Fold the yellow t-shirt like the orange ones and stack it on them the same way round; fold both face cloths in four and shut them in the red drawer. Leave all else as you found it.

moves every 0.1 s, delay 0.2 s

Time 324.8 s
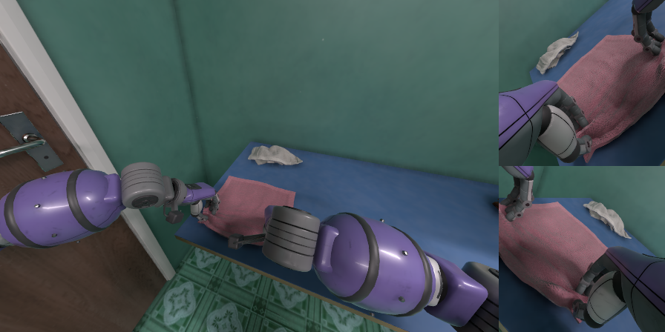C536 R515603310501600503512497599012t516539621i521564624m504569624r487567622e584573265 L471603329502600503440504420017t516465622i521435624m504431624r488434622e388556272 E514536

Rt499493503i500502501m500499501r500501500 Lt499506501i500498500r500499500
Rt499491503i500504501m500502501r500501500 Lt499505502i500498501m500499501r500499500
R501501500t500498501i500501500m500500501r500498500 Lt499507502i500499501m500503501r500498500
Rt500505499i500496500m500498500r500496500 L500501501t500503501i500502500m500504500r500501500
Rt501512497i500492499m500495499 Lt500496499i500503499m500502499r500504500
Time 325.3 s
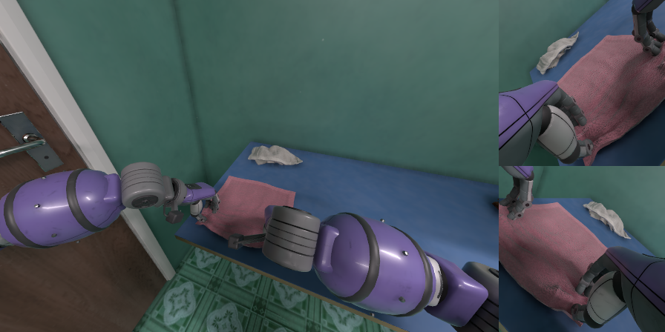C536 R515603310501600504511496599019t515533623i521565625m504569625r487565622e584573265 L471603329502600503440504420022t515469624i521433625m504431625r488434622e388556272 E514536

R500501501t501513496i500492498 Lt502484496i500508498m500504498
Rt501508498m500496499r500498500 Lt502478493i500511497m500505498
Rt500508497i500494498m500496499 Lt503474488i499515495m500508497
Rr500498500 Lt502482492m500507498r500502500
Rt501516493i499490497m500494498 Lt503480490i499514495m500506499
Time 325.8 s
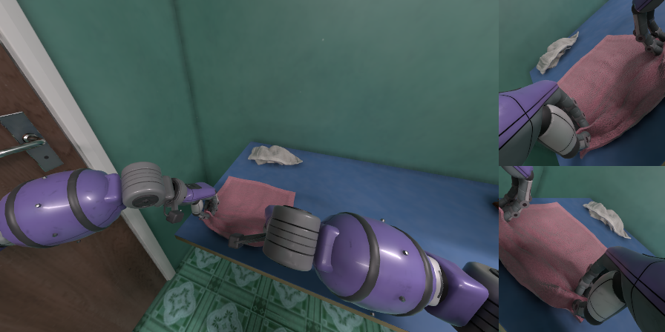C536 R515603311501600503511497599007t516540622i521561624m504565625r487561622e584573265 L471603329502600503440504420001t516456620i521440624m504439623r488438622e389556272 E514536

Rt502521490i499486495m500492497 Lt503480490r500503500
R500501501 L500501501t502482491r500503500
Rt502519491r500499500 Lt502486494i500513496r500503500
Rt502518492i500487496m501495498 Lt501490496i500510497m500503499
R501501500t501516493i500488496r500499500 Lt501493498i500508498m500502500
Rt501515494i500489497m500495499r500499500 Lt500497499i500506498m500501500r500501500
Rt501512495i500490497m500496499 Lt500494498i500508498
Rt500512496r500499500 Lt500493497m500502499r500501500
